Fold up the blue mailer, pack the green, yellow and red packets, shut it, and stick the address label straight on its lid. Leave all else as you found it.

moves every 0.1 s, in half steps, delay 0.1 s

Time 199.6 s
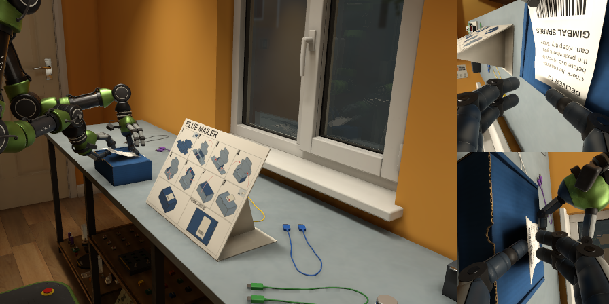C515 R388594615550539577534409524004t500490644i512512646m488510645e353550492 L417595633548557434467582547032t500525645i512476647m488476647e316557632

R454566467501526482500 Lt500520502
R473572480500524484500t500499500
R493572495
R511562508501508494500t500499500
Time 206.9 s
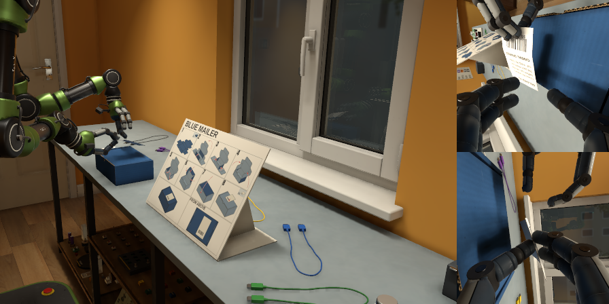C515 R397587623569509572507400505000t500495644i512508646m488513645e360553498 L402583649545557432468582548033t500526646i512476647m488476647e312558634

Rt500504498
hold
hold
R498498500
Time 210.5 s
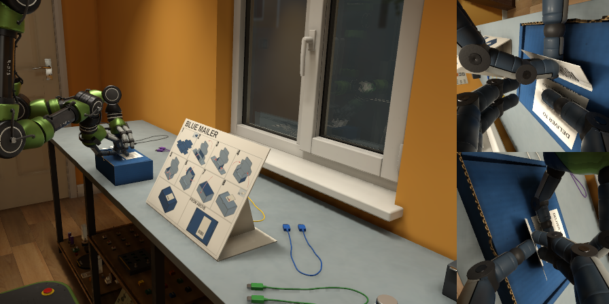C515 R396597623543568560574436520000t500496644i512507646m488512646e351557515 L408596628546558433468582548026t500519644i512476647m488476647e307559628

Rt500505498i500495498m500497499 Lt500511503
Rt500504498i500496498 L500506498500500500500t500512503
R500496500t500501500i500499500m500499500 L503500496506500503500t500514503
R502496500t500499500i500501500m500501500 L505496497511500508500t500515503
Ri500501500 L507496495516500513500t500516503
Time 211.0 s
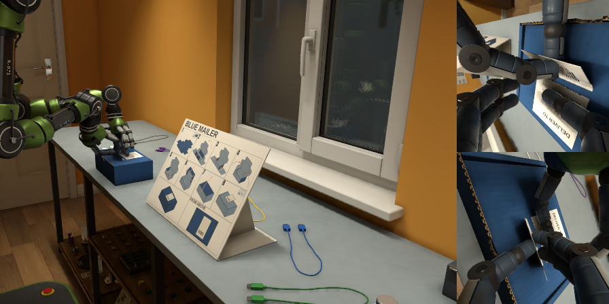C515 R396597623543568560574436520000t500495644i512507646m488513646e351557515 L408596628545560434466580550028t500521644i512476647m488476647e308559628

Rm500501500 L509500497520500515500t500515503
L506508499517500511500t500514502
Rm500498500 L504512501511500508500t500514502
Rm500496500 L502514500
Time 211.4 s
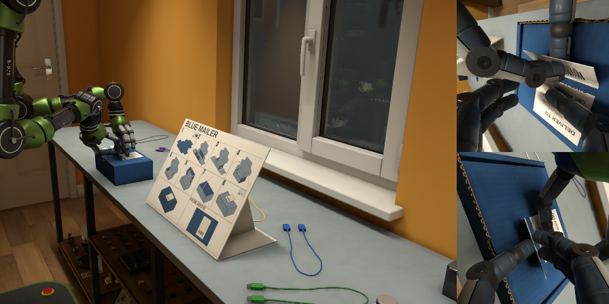C515 R396597623543568560574436520000t500494644i512508646m488513646e351557515 L409596627541568439462573556031t500524645i512476647m488476647e311558628

Rt500498499i500502500m500498500 Lt500515502
R496498497 Lt500516503
R495496495t500497499i500503500m500500499 Lt500517503
R493496495t500498500i500503500m500501500 Lt500518503
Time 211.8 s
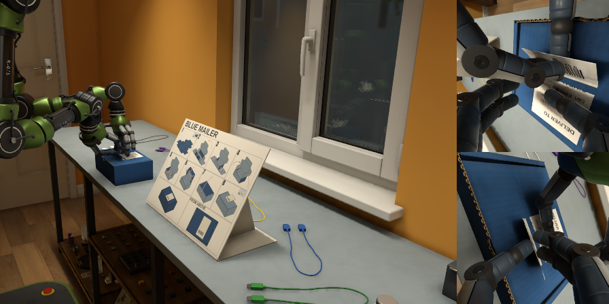C515 R396597623543568560574435520002t500491644i512509646m488511646e351557515 L409596627540570441461572557029t500522644i512476647m488476647e312558628

R491494495t500499499m500502500 Lt500519503
R491494495
Lt500520503
Rt500503498 Lt500521503
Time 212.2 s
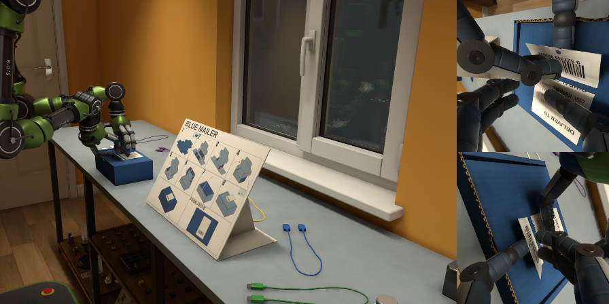C515 R396596622543568560574435520008t500487645i512512646m488513646e351557514 L409596627540570440460572557029t500522644i512476647m488476647e312558628

L500510502
Rt500504498 Lt500522504
Rt500504498
Rt500505498 Lt500523503
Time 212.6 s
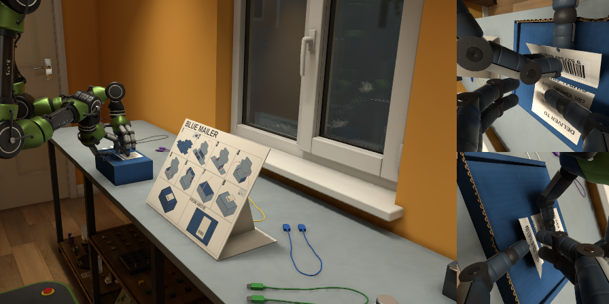C515 R395596622543567560574435520007t500488644i512512646m488513646e351557514 L409596627540570440461572557030t500523645i512476647m488476647e312558628

L502516502t500523503
L502520502t500524503
R494498497t500504498
R493498495 Lt500525503
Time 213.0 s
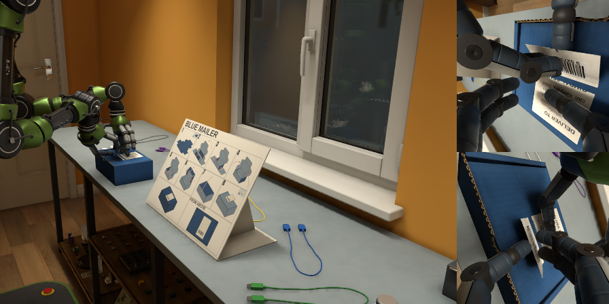C515 R395596622543567560574435520005t500490644i512512646m488513646e351557513 L409596627540570440461572557030t500523645i512476647m488476647e312558628

R491498495 Lt500526503
R491496493 Lt500527503
Rt500504499 Lt500528503
R493496495 Lt500529502
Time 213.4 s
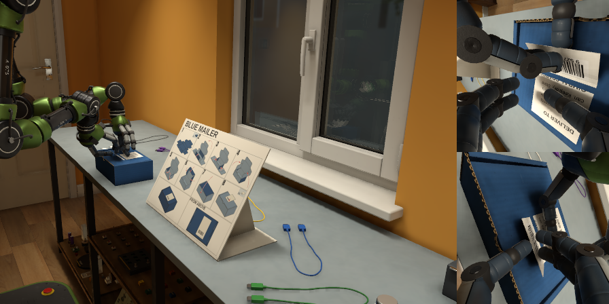C515 R394596622543567560574435520005t500490644i512512646m488513646e351557512 L409596627540570441461572557029t500522645i512476647m488476647e312558628

Rt500499500i500501500
Rt500494501i500502500 Lt500530502
Rt500493502m500501500 Lt500530502
Lt500531502
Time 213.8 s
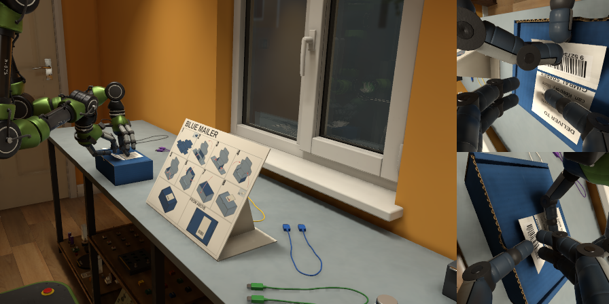C515 R393596621543567560574435520006t500490644i512513646m488513646e351557512 L409596627540570441461572558030t500523645i512476647m488476647e312558628

Rt500497501
Lt500532502
R504502503
R505502505 Lt500533502
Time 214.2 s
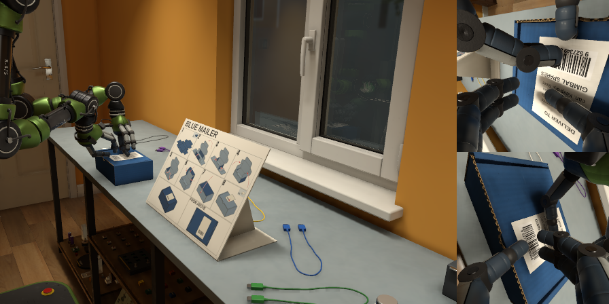C515 R393596621543567560574435520011t500486645i512514646m488514646e351557512 L409596627540570441461572558030t500523645i512476647m488476647e312558628

hold
Lt500534502
hold
hold
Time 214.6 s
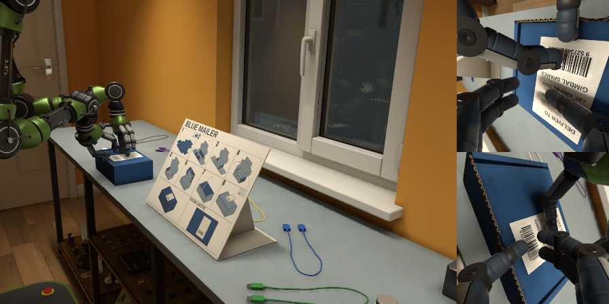C515 R394596621543567560574435520011t500486645i512514646m488514646e351557512 L409596627540570441461572558030t500523645i512476647m488476647e312558628

R489498492 L501506504498500498500t500535501
R472496482500498498500 L501492504496500497500
R447506464500496484500 L512486514495500495500
R428520453503494468500 L523488524493500495500
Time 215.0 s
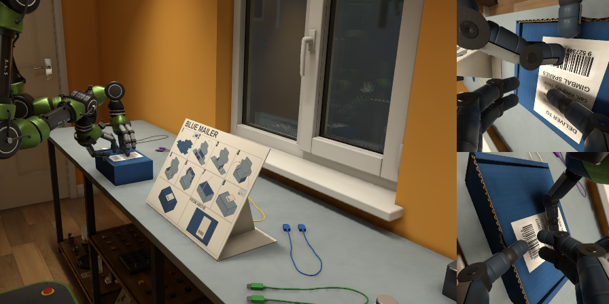C515 R392596620543567560573435520011t500486645i512514646m488514646e351556508 L410594627541569440462573557037t500530646i512476647m488476647e312558629

R432536453506492446500 L534498531491500495500t500526500
R451548464510488433500 L538510532t500520500
R478568483511486429500 L531522525494500497500t500515501
R498582498510486435500 L520532515t500512501
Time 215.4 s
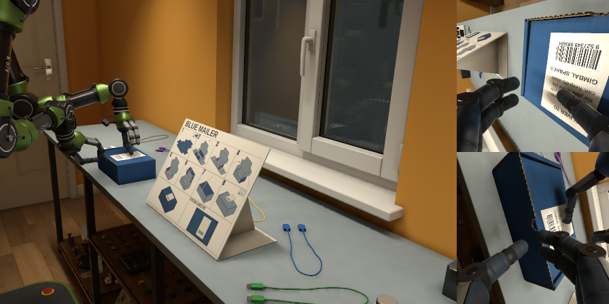C515 R382602613559548564548414521011t500486645i512514646m488514646e361551495 L414592631543565437464576554044t500537647i512476647m488476647e317557631

R513568510507490455500 Lt500511501
R520542517 Lt500512501
R518516515 Lt500513501
L499516496t500514502
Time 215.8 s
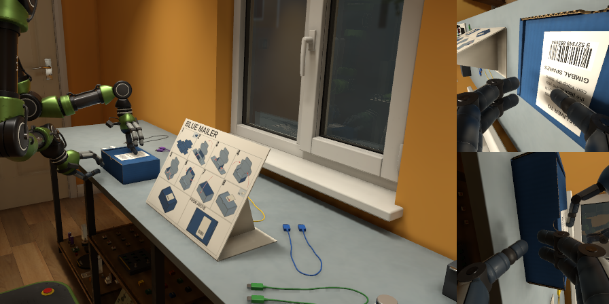C515 R384610614564534568529406519011t500486645i512514646m488514646e364552497 L415594633543565437464576554036t500529646i512476647m488476647e317557631

L484514483t500514502
R504500501500500500500 L466514473t500514502
L447514460t500513502
L436514454t500513502
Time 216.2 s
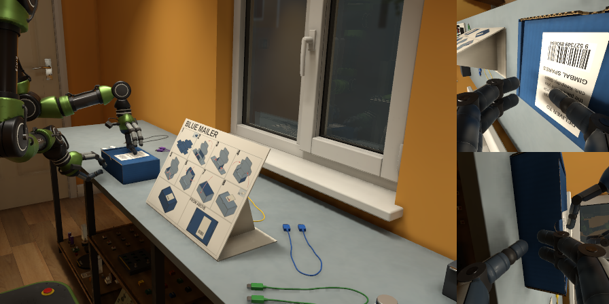C515 R385610615564534569529406519011t500486645i512514646m488514646e364552497 L414595631543565437464576554035t500528646i512476647m488476647e313558630

L430512453t500513502
L430512453
L432510453t500513502
L436510456
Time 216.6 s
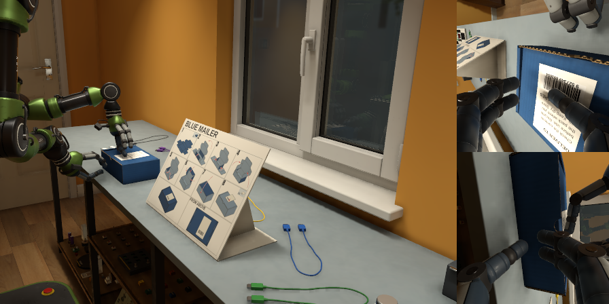C515 R385610615564534569529406519011t500486645i512514646m488514646e363552497 L403595624544565437465576554034t500527646i512476647m488476647e303559626

L450510466t500512502
L469512479
Lt500511502
hold
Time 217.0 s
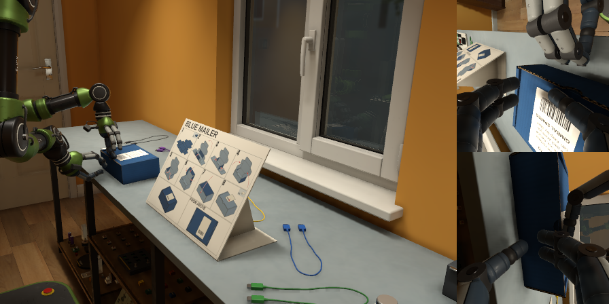C515 R385610615564534569529406519011t500486645i512514646m488514646e363552497 L398595620544564437465576554034t500527646i512476647m488476647e297560624

Lt500511501
hold
hold
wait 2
R496498497
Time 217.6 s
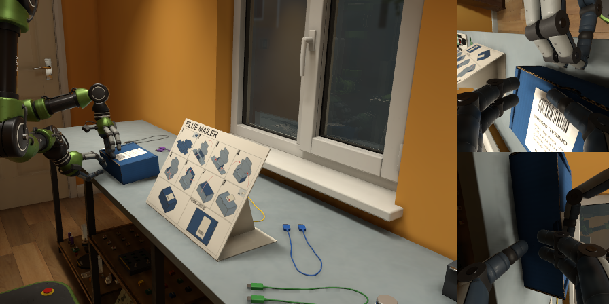C515 R385610615564534569529406519011t500486645i512514646m488514646e363552497 L397596620543564437465576554033t500526645i512476647m488476647e297560624

hold
hold
R498500498
hold
hold
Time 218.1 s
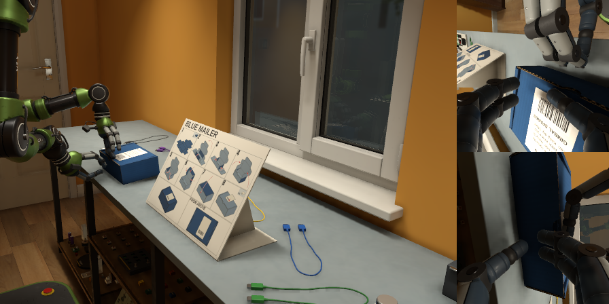C515 R385610615564534569529406519011t500486645i512514646m488514646e364552497 L397596620543564437465576554033t500526645i512476647m488476647e297560624

L500508500
L504508503
L507506505
L509502505t500512502
L506498503
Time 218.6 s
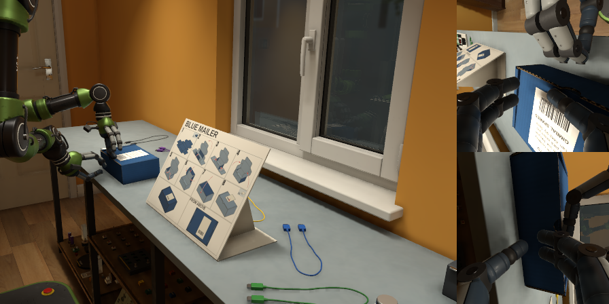C515 R385610614564534569529406519011t500486645i512514646m488514646e364552497 L399596621543564437465577554033t500526646i512476647m488476647e299560625

L502490500
L500482500
L503474505t500509501
L529474521t500505501
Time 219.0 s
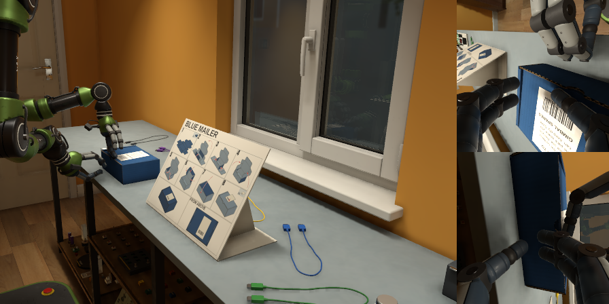C515 R385610614564534569529406519011t500486645i512514646m488514646e364552497 L399594621543564437464577553042t500535647i512476647m488476647e300560625

L559478539t500498500
L581484553t500491499
L594490561t500490498
L596494563
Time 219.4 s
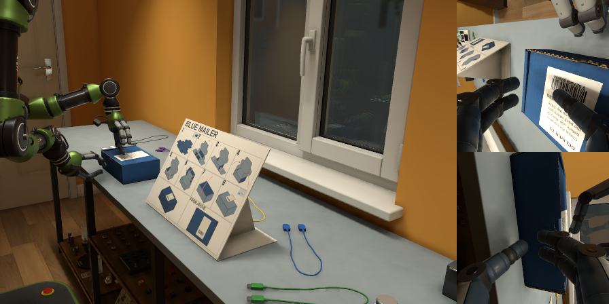C515 R385610615564534569529406519011t500486645i512514646m488514646e364552497 L410591628543564436464577553036t500529647i512476647m488476647e311558629

L592498560
L566498544
L537498526
hold
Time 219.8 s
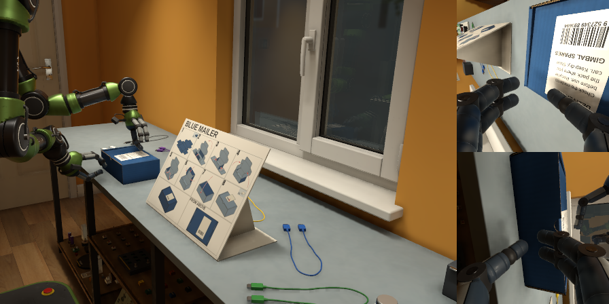C515 R385610615564534569529406519011t500486645i512514646m488514646e364552497 L422591635543564436464577553033t500526645i512476647m488476647e324555634

hold
hold
hold
L494512499502500500500
L488526498504498503500
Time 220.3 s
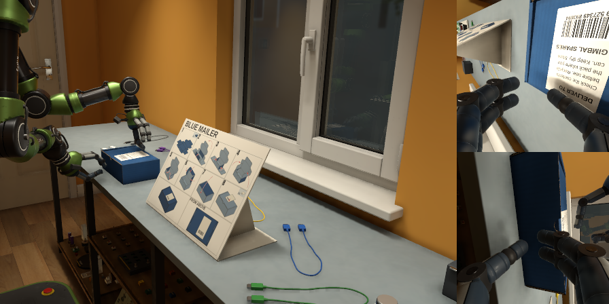C515 R385610615564534569529406519011t500486645i512514646m488514646e364552497 L422591636543564436464577553033t500526645i512476647m488476647e324555634

L486534498
L490534497
L494524497
hold
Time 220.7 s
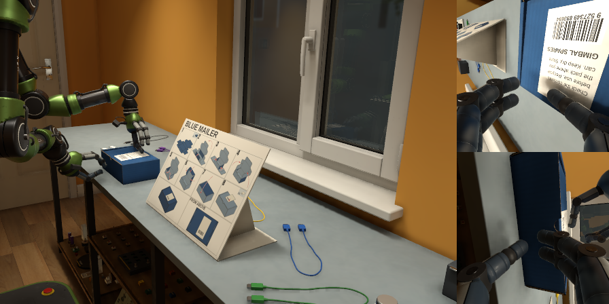C515 R385610615564534569529406519011t500486645i512514646m488514646e364552497 L421595636543566438463575554030t500523645i512476647m488476647e322556633

L496506497
Lt500505502
L487502490t500506502
L474502482t500507502
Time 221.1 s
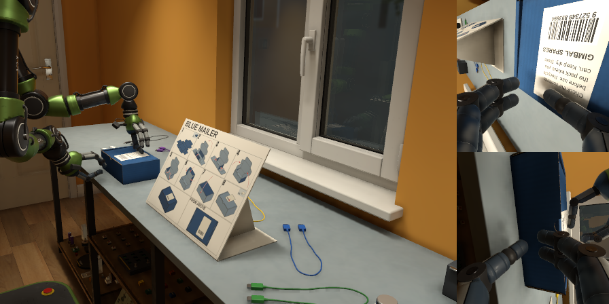C515 R385610615564534569529406519011t500486645i512514646m488514646e364552497 L420596636543566438463575554029t500521644i512476647m488476647e322556633

L463502474t500508502
L460502472
L471500479t500509502
L485498490t500509502
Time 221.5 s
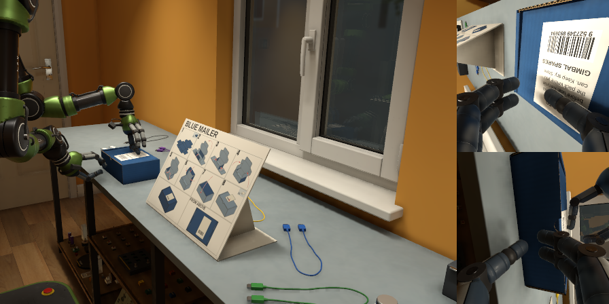C515 R385610614564534569529406519011t500486645i512514646m488514646e364552497 L416596632543566438463575554030t500523645i512476647m488476647e317557631

L496494497
L500488500t500508502
L498476502
L498468502t500506501
